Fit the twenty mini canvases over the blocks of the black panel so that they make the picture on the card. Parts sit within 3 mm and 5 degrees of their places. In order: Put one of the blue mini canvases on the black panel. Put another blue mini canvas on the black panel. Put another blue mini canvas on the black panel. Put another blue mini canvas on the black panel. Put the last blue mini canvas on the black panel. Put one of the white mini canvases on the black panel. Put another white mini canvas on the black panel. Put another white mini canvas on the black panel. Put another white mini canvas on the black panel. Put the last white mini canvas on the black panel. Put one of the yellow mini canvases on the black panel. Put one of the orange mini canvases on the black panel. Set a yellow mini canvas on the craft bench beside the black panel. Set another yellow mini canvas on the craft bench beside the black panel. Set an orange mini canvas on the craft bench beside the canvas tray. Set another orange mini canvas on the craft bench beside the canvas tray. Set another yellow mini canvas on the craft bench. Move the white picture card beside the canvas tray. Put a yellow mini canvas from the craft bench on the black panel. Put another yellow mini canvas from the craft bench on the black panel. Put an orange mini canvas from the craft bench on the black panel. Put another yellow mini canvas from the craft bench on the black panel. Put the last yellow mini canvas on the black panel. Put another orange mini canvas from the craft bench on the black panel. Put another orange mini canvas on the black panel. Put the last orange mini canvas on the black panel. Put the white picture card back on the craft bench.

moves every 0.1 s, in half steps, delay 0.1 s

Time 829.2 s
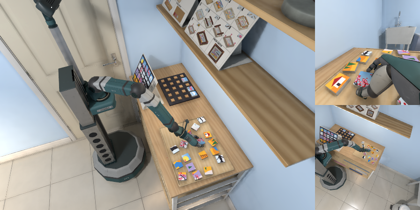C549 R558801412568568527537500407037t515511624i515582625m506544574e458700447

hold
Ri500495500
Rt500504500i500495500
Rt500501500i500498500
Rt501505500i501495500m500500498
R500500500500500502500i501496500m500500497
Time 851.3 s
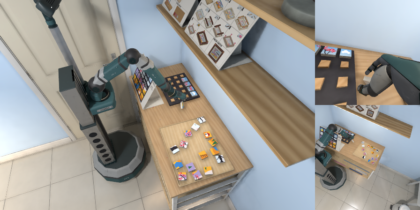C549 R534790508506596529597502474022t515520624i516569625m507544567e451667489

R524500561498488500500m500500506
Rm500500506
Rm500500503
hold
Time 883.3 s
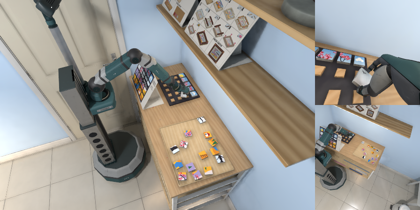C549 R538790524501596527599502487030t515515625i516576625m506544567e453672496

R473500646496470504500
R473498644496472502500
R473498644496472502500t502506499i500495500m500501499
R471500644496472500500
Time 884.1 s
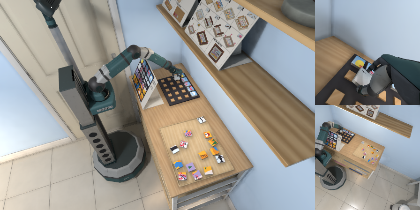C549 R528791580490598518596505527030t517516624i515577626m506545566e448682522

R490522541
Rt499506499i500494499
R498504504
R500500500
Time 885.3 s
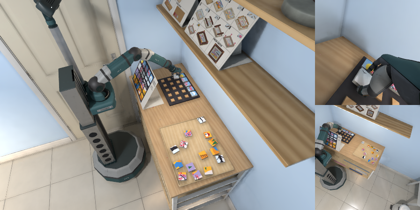C549 R527796587489598516594505533030t516516624i515577625m506545566e448689527

R494506501502500498500
R496506502505500494500
R498506500505500494500
R498506500502500496500t499505500
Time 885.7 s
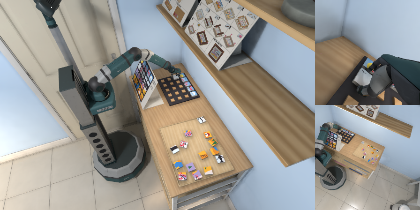C549 R526798587492598517594502533030t516516624i514577625m506545566e448689527

R498504500502500496500
hold
R500502500
hold
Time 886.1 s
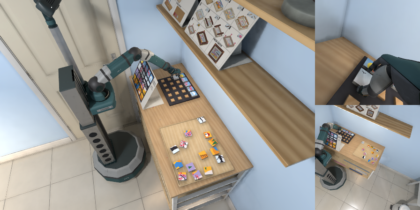C549 R526798587494598519594500533030t516516624i514577625m506545566e448689527

hold
R498500500t500505500i501496500
R496500500t500502500i500499500
R496500500t500499500i500501500
R496500498t500496500i500503500
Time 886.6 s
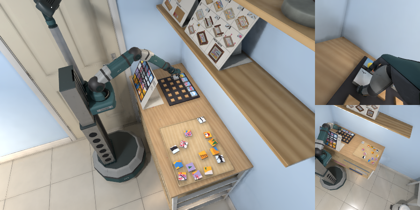C549 R526798587494598519594500533030t516516625i515578626m506545566e448689527

R501498492t500495500i500503500
R506494484500502500500
R511486471500506500500t500498500
R514476461500508500500m500500502
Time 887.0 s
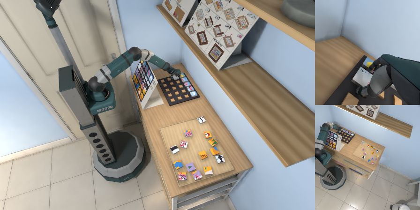C549 R526798585494598519595500532036t515512625i515581625m506545566e448688527

R512464459500506500500m500499505
R512458461500506500500t500499500i501502500
R510470459498506500500m500499505
R509486447498506500500
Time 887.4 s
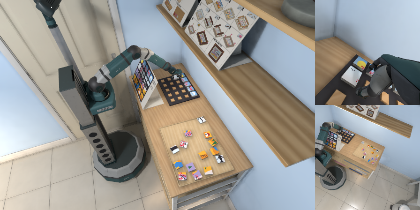C549 R528792578495598519596500528036t515511625i515582625m506544570e448682522

R512496419496508500500m500500503
R513500389494510499500
R513500369494512499500
R514500361492514499500
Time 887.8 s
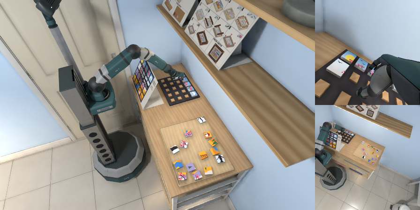C549 R531790562496598517597500522038t516511625i515583625m506543574e449677515

R514500359492514499500
R513500357492514499500
R511500356492516499500
R511498356492516499500
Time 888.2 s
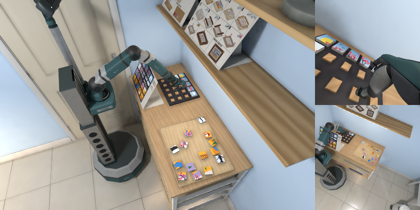C549 R533790534499599513599500513038t516511625i515583625m506543574e451672503

R509500356492516501500
R505500356492516501500
R503500356492516501500
R501500353492516499500
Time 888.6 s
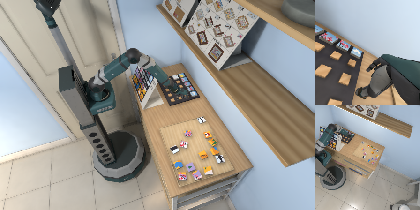C549 R535790505500600508600500501038t516511625i515583625m506543574e452669490

R499500353492516499500
R497500355492516501500
R494500357492516501500
R492500357492516501500
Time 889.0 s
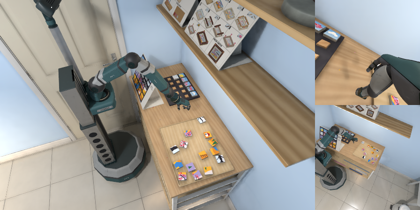C549 R535790476500600503599500490038t516511625i515583625m506543574e451668477

R491500354492516501500
R489500354492516501500
R487500354494516501500
R484498356494516501500
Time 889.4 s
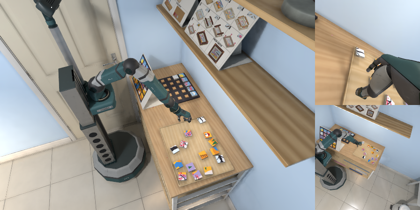C549 R533790447500600498598500479038t516511625i515583625m506543574e450669465

R482502357492514501500
R483508366492512501500
R487516390494510501500
R490522421496508502500
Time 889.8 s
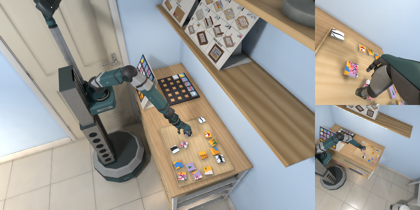C549 R531790419498600493595500468038t516511625i515583625m506543574e448673452

R492518457
R496512483
hold
R498502498
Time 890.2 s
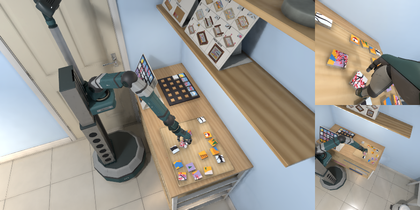C549 R529794408497600492594500465038t516511625i515583625m506543574e449677447

hold
hold
R500512500
R500524500500502500500
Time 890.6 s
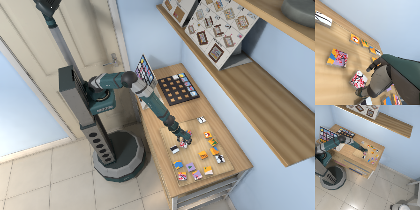C549 R529794408497600491594500465038t516511625i515583625m506543574e449677447

R500530500502502500500
R502526500
R500518502
hold
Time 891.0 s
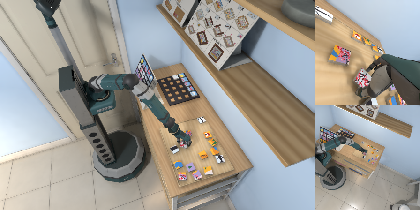C549 R529800408497600492593500464038t516511625i515583625m506543574e450681446

hold
R500500500
Rt500505500i500495500
Rt500510500
Rt500505500
Rt500503500i500495500
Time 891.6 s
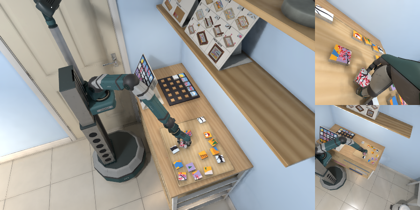C549 R529801408497600492593500464032t515514625i515580625m506543574e451682446

Ri500497500
Rt500504499i500495499m500500497
R500500500500502498500t500505499
R500500498506510497500t500506499i500495499m500500497
R498500498513520493500m500500497
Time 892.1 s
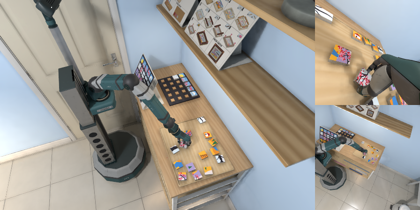C549 R529801408498600493593500463029t515516624i515578625m506543572e451682446

R496498496523538488500m500500497
R495498493532552479500m500500497
R495500493535560473500
R492502495535560467500m500501498
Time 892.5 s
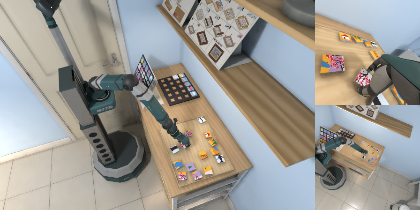C549 R529800408509599510578499438029t515516624i515578625m506544568e450681445

R490502497532556463500
R490502497528552461500
R490504497524544458500
R492508499523538456500
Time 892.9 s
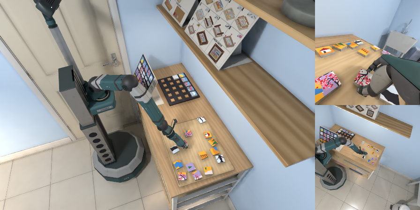C549 R528800408540589522549500413029t515516624i515578625m506545567e449681444

R492508501518532458500
R492508501514526459500
R494504501509518469500
R496504502506510481500
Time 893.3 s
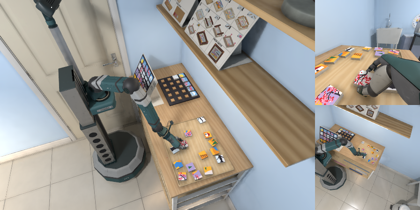C549 R528801408568570520529500404029t515517624i515578625m506545567e450685442

R500502500
hold
hold
hold
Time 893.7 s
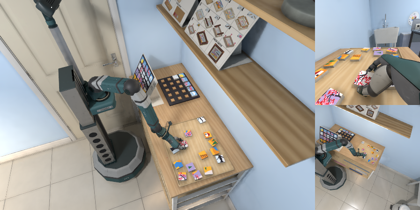C549 R528801408573566519526500403029t515517624i515578625m506545567e451688442

Rt500504500i501496500
Rt500501500i500499500
Rt500499500i500501500
Rt500497500i500503500
Rt500496500i500504500
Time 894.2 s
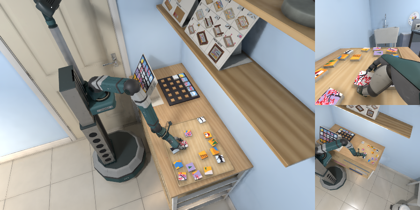C549 R528801408573566519526500403031t515516624i515578625m506545567e451688442

hold
Rt500497500m500499503
Rm500499505
R500498500m500500505
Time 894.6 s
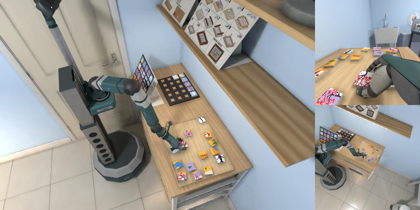C549 R528801408573566519526500403036t515512624i515582625m506544568e451688442

R500488500m500500504
R500478500m500500503
R500470500500498502500
R502470500497496510500
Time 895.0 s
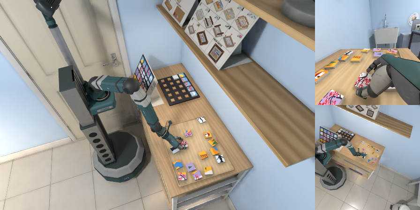C549 R528798408572566519526500403037t515511624i515582625m506544574e450686442

R504478500494488523500
R506488499488478535500
R510492499481468544500
R510494501477460548500
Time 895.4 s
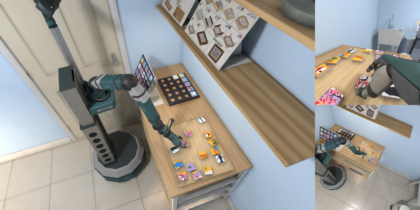C549 R528795408557579522536499407037t515511624i515582625m506544574e448679443

R510494501473452548500
R510494501469444547500
R510496503464436543500
R508496505460430538500
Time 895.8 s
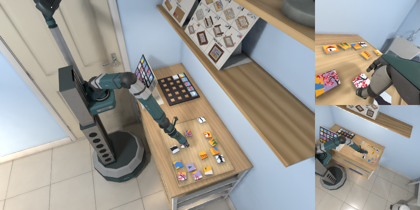C549 R529795408520597517567499426037t515511624i515582625m506544574e447677445

R505500509455426532500
R505500511451424527500
R503502510448426519500
R501502510446430513500
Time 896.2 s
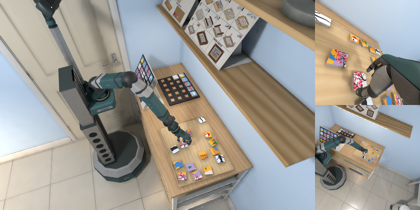C549 R529795408497599487595500470037t515511624i515582625m506544574e449678447

R497504510445436506500
R497502510446444501500
R495504510452456497500
R495504506462470494500
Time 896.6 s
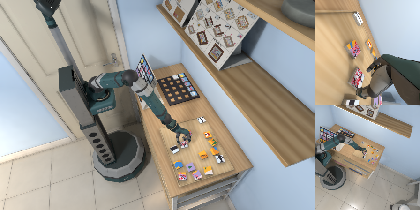C549 R529795408507587451599500514037t515511624i515582625m506544574e449677449

R498512502478484496500
R500520500490492499500
R500528500
R500528500500500500500
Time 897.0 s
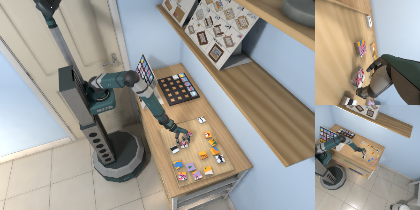C549 R529797409515579441597500525037t515511624i515582625m506544574e451679450

R500520500
R500508500
hold
hold
Rt500505500i500495500
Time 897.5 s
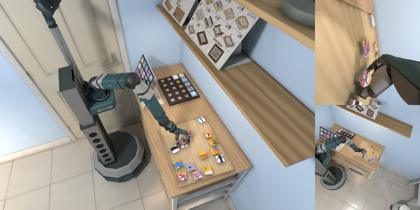C549 R529801409515579441597500524037t515511624i515582625m506544574e452682449

hold
Ri500495500
Rt500504500i500495500
Rt500501500i500499500
Rt500505500i500495500m500500498
R500500500504502500500i501496500m500500497
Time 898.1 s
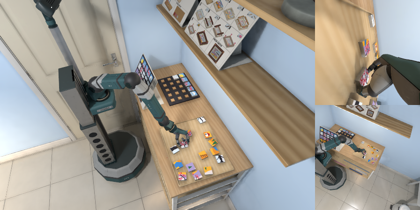C549 R529801409515579441597500524031t515515625i515577625m506544574e452682449

R500498500510506501500t501506499i501494499
R502498500520516504500m500500497
R504496502534526505500m500500497
R504494502544538504500m500500497
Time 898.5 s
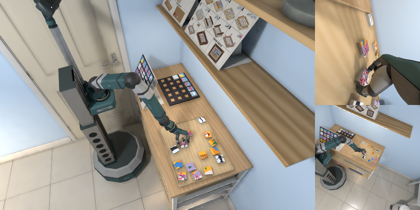C549 R529801409511583446598500519030t515516624i515577625m506544571e452681449

R504494500548548501500
R504496500549554497500t500506500m500500497
R502498500549560493500
R500500500548564487500
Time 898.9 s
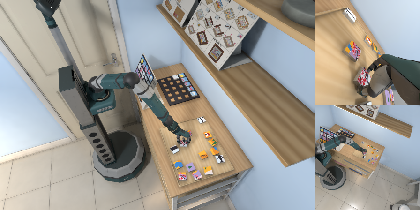C549 R529800410497597475599500487030t515516624i515577625m506544568e451681448

R498500500546568481500
R496500502543564476500
R494500503537560474500
R494502503528548477500
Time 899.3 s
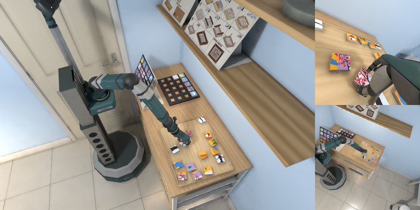C549 R529800412505600507583500444029t515516625i515577625m506544566e450681447

R496502502518532484500
R498488500509516491500
R498464500
R499448506
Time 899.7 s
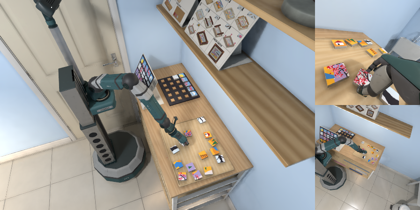C549 R529800412521596519567500425029t515516625i515577625m506544566e449680446

R501448514500498500500
R502464538500492500500
R502482575500486502500
R503496609500478504500
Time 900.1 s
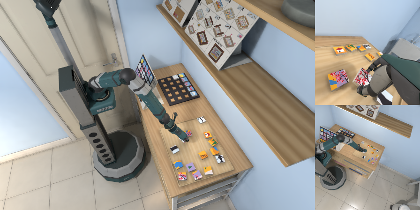C549 R529790416521596519568500426029t515516625i515577625m506544566e446672449

R505500629498474504500
R504500639498472504500
R504500643498470504500
R505500647498470504500
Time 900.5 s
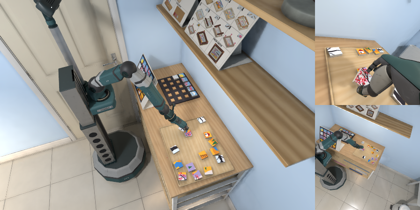C549 R529790440516597521579500439029t515516625i515577625m506544566e448668460

R505500647498468504500
R505500647498468504500
R505500647498468504500
R505500647498468504500
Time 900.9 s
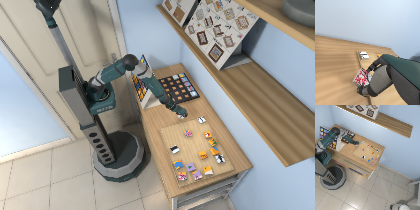C549 R529790469508597521591501458029t515516625i515577625m506544566e449665473

R505500647498468504500
R505500649498468502500
R503500649498470502500
R503500649498470502500
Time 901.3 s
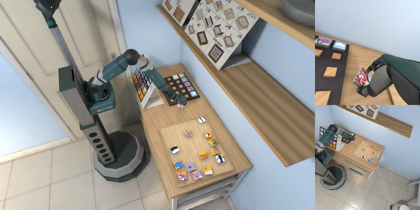C549 R530790498501598520598503480029t515516625i515577625m506544566e450666486

R503500647498470502500
R503498647496470502500
R501500647496470502500
R501500649496470500500
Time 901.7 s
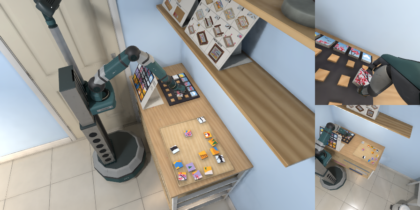C549 R531790527496598517600504501029t515516625i515577625m506544566e450669500

R501500647498472500500
R502502641498474500500
R501510633498476500500
R499518606498480500500
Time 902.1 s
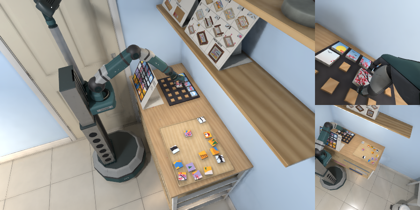C549 R531790556492599513598505521029t515516625i515577625m506544566e450676513

R499522568498488500500t502506499i500495500
R501518534500494500500
R501510514
R500504504
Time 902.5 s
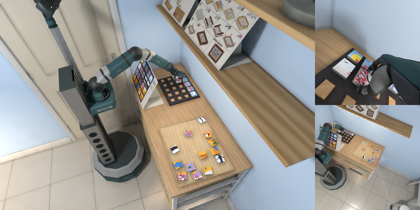C549 R531794571490599511595506531029t516516624i515577625m506544566e450684520

hold
Rt499505500i500493500
hold
hold
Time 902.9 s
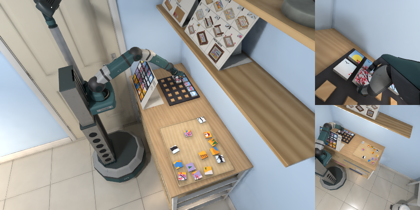C549 R531795572490599511595506531029t517516624i515577625m506544566e451685521

R502502496498498498500
R505506494498496498500
R505510494
R502512498
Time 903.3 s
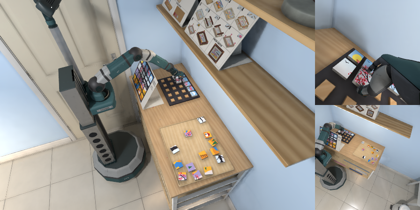C549 R531795571491599510594505532030t516515625i514576626m506544566e451685521

R498508500
R496506502502500498500
R496506502502500496500
R496506500503500494500
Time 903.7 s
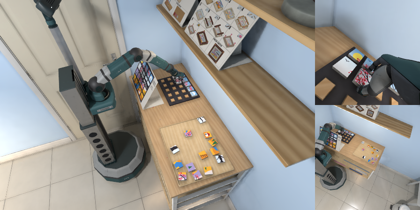C549 R531797571492599510594504533029t516516625i514576626m506544566e451686521

R496506500503500494500
R498506500502500496500
hold
Rt498506499i501494499
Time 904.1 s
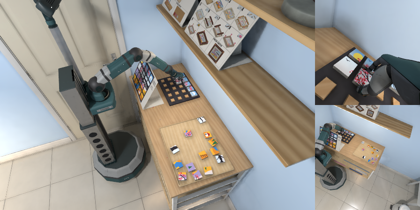C549 R531798571496599512594500533029t516516625i514577626m506544566e451686521

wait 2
R498500500t499504499i501495499
R496500500t500501500i500498500
R496500500t500499500i500501500
R498500498t500496500i500502500
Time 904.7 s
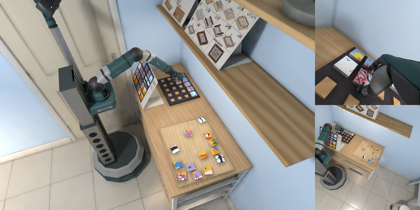C549 R531798571495599512595500533030t516516624i514578626m506544566e451686521

R501498494t500494500i500503500
R504494484500502500500t500496500
R509484471500506500500i500502500
R514476459500508500500i500501500
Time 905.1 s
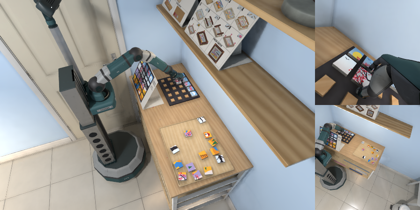C549 R531798569496599512595500532036t516511624i514582626m506544566e451685520

R514466459500508500500i500501500m500500502
R514460461500506500500t500499500i500501500m500500505
R508470457500508500500m500500506
R503486446502510500500m500500505
